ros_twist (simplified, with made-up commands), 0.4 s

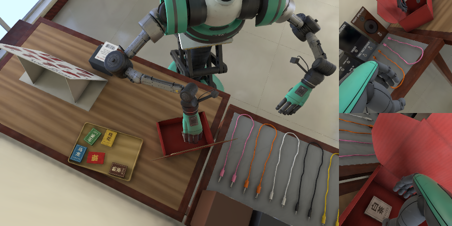R 520 -189 93, -1 0 -100, 100 5 -1, 63, tips 16 6 124, 21 85 126, 4 85 125, -13 83 121, -28 85 110. L 480 241 109, 12 -2 -99, -58 81 -9, 35, tips 15 -22 124, 21 -72 125, 4 -72 125, -12 -72 121, -27 -74 109. Base. Camera 720 -365 975, -32 9 -94, 19 98 3

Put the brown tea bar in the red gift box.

right_twist: {linear: {x: -0.005, y: -0.176, z: 0.058}, angular: {x: 0.01, y: 0.01, z: -0.21}}
right_gripper: {position: 0.066}
right_thumb: {thumb_x: -0.003, thumb_y: 0.000, thumb_z: 0.000}
right_index: {index_x: 0.000, index_y: 0.000, index_z: 0.000}
right_middle: {middle_x: 0.000, middle_y: 0.000, middle_z: 0.000}
right_ring: {ring_x: 0.000, ring_y: 0.000, ring_z: 0.000}
right_little: {little_x: 0.000, little_y: 0.000, little_z: 0.000}
left_twist: {linear: {x: 0.000, y: 0.000, z: 0.000}, angular: {x: 0.00, y: 0.00, z: 0.00}}
left_gripper: {position: 0.035}
left_thumb: {thumb_x: 0.000, thumb_y: 0.000, thumb_z: 0.000}
left_index: {index_x: 0.000, index_y: 0.000, index_z: 0.000}
left_middle: {middle_x: 0.000, middle_y: 0.000, middle_z: 0.000}
left_ring: {ring_x: 0.000, ring_y: 0.000, ring_z: 0.000}
left_little: {little_x: 0.000, little_y: 0.000, little_z: 0.000}
cmd_vel: {linear: {x: 0.000, y: 0.000}, angular: {z: 0.000}}
